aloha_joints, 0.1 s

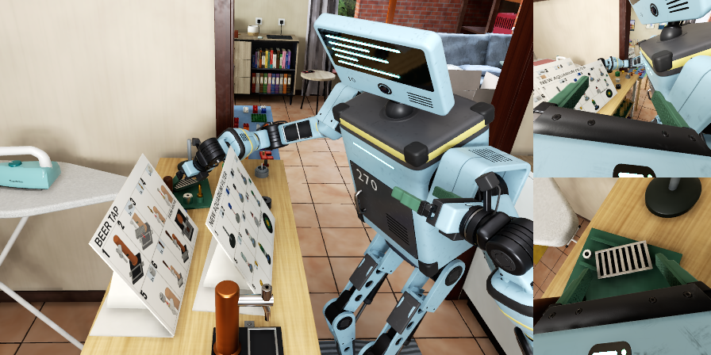R joints 54 58 -32 100 -156 96 91, 520 -538 44, 28 -58 -76, -93 -36 -8, 110. L joints 28 51 41 134 -33 79 -40, 258 268 376, 3 -100 -7, -98 -1 -21, 110. Torso joints 445. Base. Camera 858 770 783, -40 -78 -48, -90 43 4
[0.494, 0.886, 0.711, 2.331, -0.574, 1.383, -0.690, 1.00, 0.942, 1.010, -0.563, 1.749, -2.729, 1.674, 1.591, 1.00, 0.445, 0.000, 0.000, 0.000]

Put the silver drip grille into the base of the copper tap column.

[0.492, 0.884, 0.711, 2.331, -0.575, 1.384, -0.691, 1.00, 0.952, 1.026, -0.607, 1.737, -2.709, 1.641, 1.623, 1.00, 0.445, 0.000, 0.000, 0.000]
